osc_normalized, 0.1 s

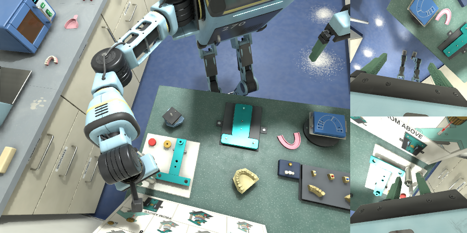R 591 -500 90, 1 0 -100, 23 -97 0, 38. L 419 112 214, 0 0 -100, 0 -100 0, 110. Base. Camera 725 -340 733, -43 -4 -90, 24 96 -15

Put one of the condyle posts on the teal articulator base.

[0.000, 0.000, 0.000, 0.000, 0.000, 0.000, 0.79, 0.000, 0.000, 0.000, 0.000, 0.000, 0.000, -1.00, 0.000, 0.000, 0.000]
